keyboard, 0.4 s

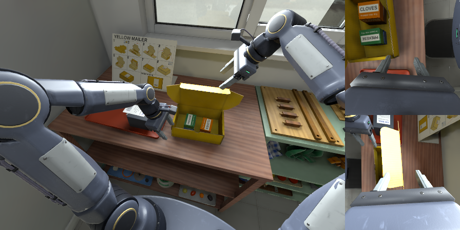R 197 322 480, -42 86 29, 20 -22 95, 72. L -20 518 377, 37 93 3, -39 19 -90, 64. Base. Head 18 48. Camera 598, 0 74 67, 100 0 0

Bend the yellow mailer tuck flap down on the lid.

R> a1 f42 s7 k3 j1 L> x1
